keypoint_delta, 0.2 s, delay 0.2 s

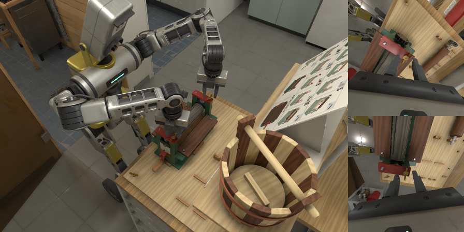R -17 799 546, 0 100 0, 97 0 -24, 34. L 134 800 745, 1 100 0, 97 -1 -25, 34. Base. Camera 1932, -2 79 62, 100 2 0

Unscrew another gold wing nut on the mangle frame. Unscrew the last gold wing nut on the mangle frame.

R499521499 L502521501497501499497501498 B500500500
